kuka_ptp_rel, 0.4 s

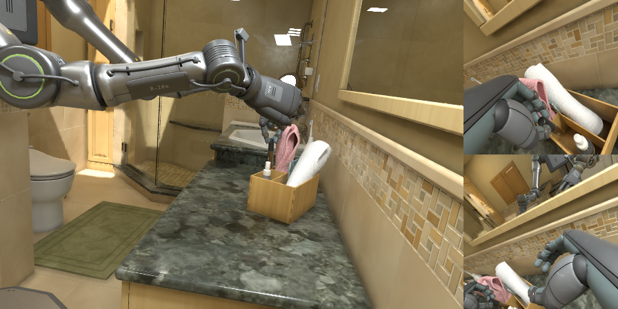R joints 49 -2 59 45 -50 34, 846 87 383, 1 90 -43, 100 -5 -7, 36, tips 18 29 148, 28 82 149, 8 82 149, -12 48 79, -25 47 71. L joints 41 21 64 0 -70 40, 840 424 252, 10 -4 -99, -82 -57 -6, 10, tips 18 -41 148, 28 -69 149, 7 -70 148, -12 -51 66, -26 -50 60. Torso joints 847. Camera 831 -727 453, -11 97 -23, 99 13 10

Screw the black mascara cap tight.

R: GRIP(35.7)
L: PTP_REL {A1 0.43, A2 -1.62, A3 -10.65, A4 -1.35, A5 10.49, A6 1.43}
L: GRIP(0.0)
